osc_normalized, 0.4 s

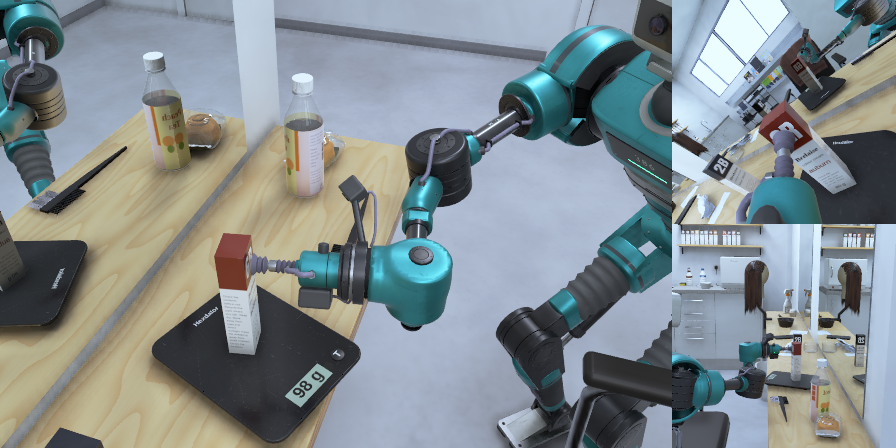R 721 -45 154, 84 -55 0, -48 -74 -47, 40. Camera 868 432 605, -36 -69 -62, -89 46 1

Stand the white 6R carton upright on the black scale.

[-0.217, 0.142, 0.043, 0.000, 0.000, 0.000, -1.00]
